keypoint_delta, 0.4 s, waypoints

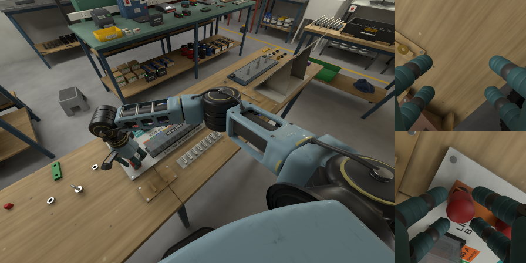R -241 515 268, 0 100 0, -96 0 27, 23, tips 19 -20 131, 19 19 131, -19 19 131, -19 -19 131. L -484 381 -17, 1 100 0, 99 -1 -15, 54, tips 18 36 131, 19 -35 131, -19 -36 131, -19 35 131. Base. Head -28 51. Camera 1449, 0 78 63, 100 0 0

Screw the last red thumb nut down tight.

R500502499488499504510499498t500506500i500493500m500493500r500507500 L501499501503500498495500500t501500500i500499500m500500500r500500500 B500500500 E501500
